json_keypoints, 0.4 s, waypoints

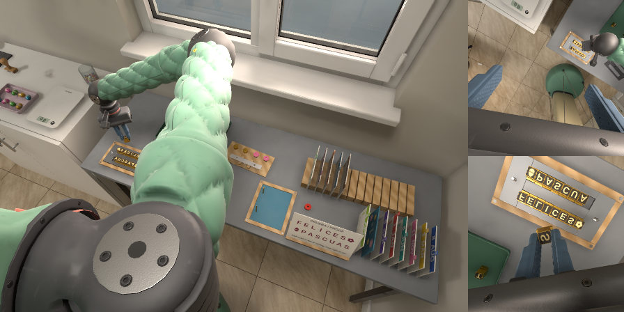R 670 184 873, -19 -7 -98, -34 94 -1, 15. L 678 426 1416, 0 0 -100, 0 -100 0, 110. Base. Camera 46 -337 1783, 51 7 -85, 7 -100 -4
{"right": {"points": [692.3, 192.6, 990.3, 675.5, 167.1, 872.9, 663.6, 200.1, 872.7]}, "left": {"points": [678.3, 426.1, 1535.6, 678.1, 360.9, 1415.7, 678.0, 490.9, 1415.6]}, "base": [0.0, 0.0, 0.000]}

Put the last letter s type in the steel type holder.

{"right": {"points": [652.2, 250.3, 980.8, 645.9, 224.7, 863.3, 629.8, 236.7, 863.3]}, "left": {"points": [678.0, 425.8, 1535.4, 677.9, 360.8, 1415.5, 677.9, 490.8, 1415.4]}}
